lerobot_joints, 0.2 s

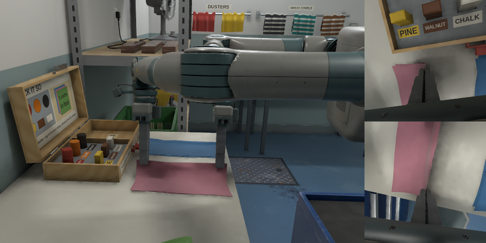R joints 91 8 -96 110 -93 71 -83, 459 126 41, -2 22 -98, 9 -97 -22, 2. L joints 92 21 -98 81 88 -95 66, 677 145 41, -2 22 -98, 9 -97 -22, 2. Torso joints 608. Base. Camera 444 941 426, 15 -94 -31, -99 -16 1
{"right_j1.pos": 91.4, "right_j2.pos": 7.8, "right_j3.pos": -96.0, "right_j4.pos": 110.2, "right_j5.pos": -92.7, "right_j6.pos": 71.5, "right_j7.pos": -82.7, "right_grip.pos": 2, "left_j1.pos": 92.2, "left_j2.pos": 20.9, "left_j3.pos": -97.9, "left_j4.pos": 81.1, "left_j5.pos": 87.7, "left_j6.pos": -94.6, "left_j7.pos": 65.6, "left_grip.pos": 2, "t1.pos": 608.5, "forward.pos": 0.0, "left.pos": 0.0, "turn_left.pos": 0.0}

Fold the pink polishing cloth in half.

{"right_j1.pos": 89.2, "right_j2.pos": 12.5, "right_j3.pos": -97.0, "right_j4.pos": 113.4, "right_j5.pos": -95.4, "right_j6.pos": 69.1, "right_j7.pos": -83.9, "right_grip.pos": 2, "left_j1.pos": 90.8, "left_j2.pos": 16.6, "left_j3.pos": -98.9, "left_j4.pos": 77.8, "left_j5.pos": 86.3, "left_j6.pos": -94.6, "left_j7.pos": 66.6, "left_grip.pos": 2, "t1.pos": 608.5, "forward.pos": -0.1, "left.pos": 0.0, "turn_left.pos": 0.0}
